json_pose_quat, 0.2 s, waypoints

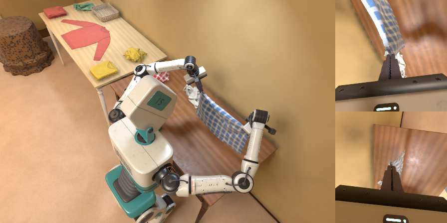R 596 -256 1116, 37 17 -91, -93 3 -37, 2. L 595 141 1117, 37 -14 -92, -86 31 -40, 2. Base. Camera -231 -515 2118, 41 49 -77, 79 -61 3
{"right": {"position": [0.596, -0.256, 1.116], "rotation": [0.195, -0.692, 0.691, -0.074], "gripper": 0.002}, "left": {"position": [0.595, 0.141, 1.117], "rotation": [0.117, -0.562, 0.802, -0.167], "gripper": 0.002}, "base": [0.000, 0.000, 0.000]}

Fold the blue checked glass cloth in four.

{"right": {"position": [0.596, -0.257, 1.116], "rotation": [0.195, -0.694, 0.689, -0.075], "gripper": 0.001}, "left": {"rotation": [0.117, -0.568, 0.798, -0.166], "gripper": 0.001}}
